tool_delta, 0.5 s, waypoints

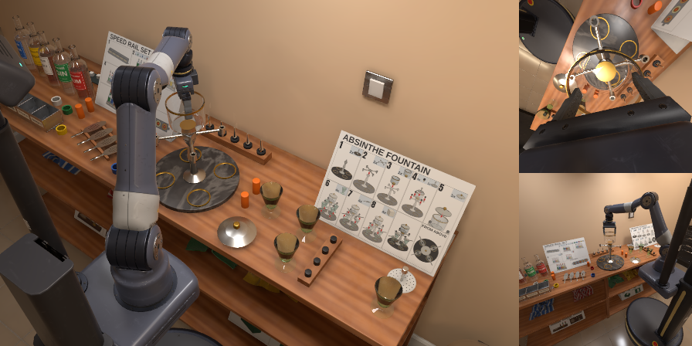R -229 961 1259, 0 100 0, -28 0 96, 95. Base. Camera 1290, 0 71 71, 100 0 0

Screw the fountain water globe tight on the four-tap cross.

R502498501499499636515 B500500500
